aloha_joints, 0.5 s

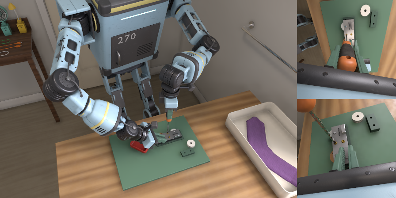R joints 97 33 -129 86 2 16 -112, 489 -89 46, 15 75 -65, 98 -20 0, 10. L joints 84 0 -71 77 -117 103 131, 470 -50 185, -1 1 -100, 87 -49 -2, 32. Torso joints 480. Base. Camera 993 -451 942, -61 35 -72, 51 86 -1
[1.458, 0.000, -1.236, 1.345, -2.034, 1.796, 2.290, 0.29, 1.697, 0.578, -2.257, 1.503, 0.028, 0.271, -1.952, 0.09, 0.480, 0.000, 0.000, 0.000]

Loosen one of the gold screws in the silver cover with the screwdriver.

[1.523, 0.020, -1.323, 1.344, -1.933, 1.731, 1.777, 0.00, 1.695, 0.577, -2.257, 1.501, 0.029, 0.272, -1.952, 0.00, 0.481, 0.000, 0.000, 0.000]
